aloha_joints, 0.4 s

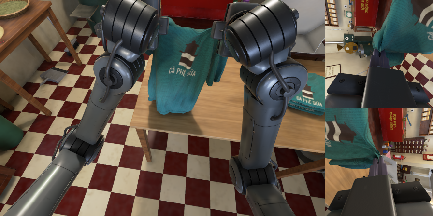R joints 55 -4 -16 108 -24 -103 -51, 633 -97 1203, 88 0 -48, 48 0 88, 2. L joints 58 4 -29 108 9 -103 -69, 634 88 1203, 88 0 -48, -48 0 -88, 4. Torso joints 316. Base. Head 8 58. Camera 228 10 1435, 53 7 -85, 14 -99 0
[1.010, 0.073, -0.511, 1.878, 0.153, -1.792, -1.210, 0.04, 0.953, -0.064, -0.273, 1.883, -0.419, -1.803, -0.894, 0.02, 0.316, 0.000, 0.000, 0.000, 0.139, 1.011]

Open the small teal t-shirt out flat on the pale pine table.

[1.077, 0.051, -0.487, 1.795, 0.139, -1.730, -1.222, 0.07, 1.040, -0.045, -0.280, 1.798, -0.418, -1.741, -0.880, 0.00, 0.316, 0.000, 0.000, 0.000, 0.137, 1.011]
